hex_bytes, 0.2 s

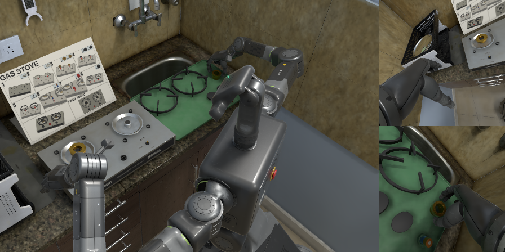R 205 1179 1493, 0 100 0, -85 0 53, 55, tips 15 12 125, 24 83 126, 6 82 125, -10 40 65, -22 39 59. L -279 927 607, 0 100 0, 89 0 -45, 96, tips 15 12 123, 21 -106 124, 4 -106 125, -13 -107 122, -28 -104 102. Base. Camera 2039, 4 72 69, 100 -6 0

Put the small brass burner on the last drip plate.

7FA7F783C80080080064A8008008007FF81580080D805800800800800800800800800800800800800800000800800800800800800800800800800800800800800800800800800
